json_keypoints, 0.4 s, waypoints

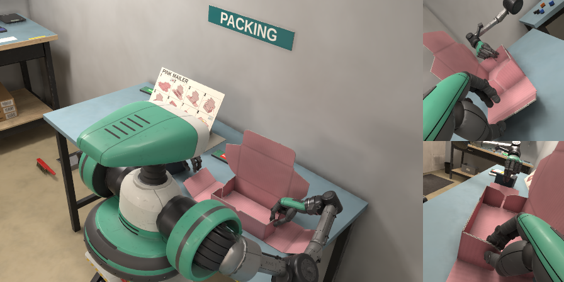R 480 -127 905, -39 24 -89, 2 97 25, 0, tips 17 42 123, 25 54 125, 6 53 125, -10 43 56, -22 41 51. L 446 281 931, 8 -41 -91, -9 90 -42, 30, tips 15 -24 124, 23 -69 125, 6 -69 125, -10 -39 65, -21 -39 60. Base. Camera -465 -665 1911, 62 57 -54, 71 -70 6
{"right": {"points": [527.3, -155.7, 1011.7, 479.7, -136.8, 902.8, 480.2, -117.5, 907.7], "thumb": [17.4, 41.9, 123.1], "index": [25.1, 53.9, 125.3], "middle": [5.8, 52.9, 125.2], "ring": [-10.0, 42.9, 55.7], "little": [-21.7, 41.5, 51.0]}, "left": {"points": [436.7, 330.4, 1039.8, 443.7, 303.4, 920.5, 448.1, 258.6, 941.1], "thumb": [14.8, -24.4, 123.9], "index": [23.3, -68.8, 125.3], "middle": [6.3, -69.1, 125.3], "ring": [-9.9, -39.5, 65.1], "little": [-21.3, -39.4, 59.6]}, "base": [0.0, 0.0, 0.000]}

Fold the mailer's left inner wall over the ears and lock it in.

{"right": {"points": [528.0, -156.4, 999.1, 480.3, -137.5, 890.1, 480.9, -118.1, 895.1], "thumb": [10.3, 68.0, 110.0], "index": [20.4, 38.9, 118.6], "middle": [4.9, 34.3, 112.9], "ring": [-10.1, 42.8, 55.6], "little": [-21.1, 40.7, 51.7]}, "left": {"points": [440.5, 318.1, 991.8, 445.4, 278.5, 875.9, 450.2, 236.2, 901.2], "thumb": [14.9, -24.4, 124.0], "index": [23.3, -68.9, 125.3], "middle": [6.3, -69.6, 125.3], "ring": [-9.9, -40.5, 66.1], "little": [-20.9, -39.5, 59.6]}, "base": [-0.1, 0.2, 0.000]}
